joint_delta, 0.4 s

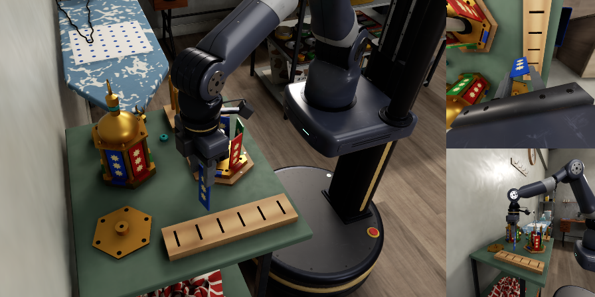R joints -29 44 63 0 72 13, 536 269 147, 1 0 -100, -28 96 0, 37. Torso joints 480. Base. Camera 671 752 683, -25 -68 -68, -94 34 0

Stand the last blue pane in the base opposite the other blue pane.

R548412639496470138464 B500500500
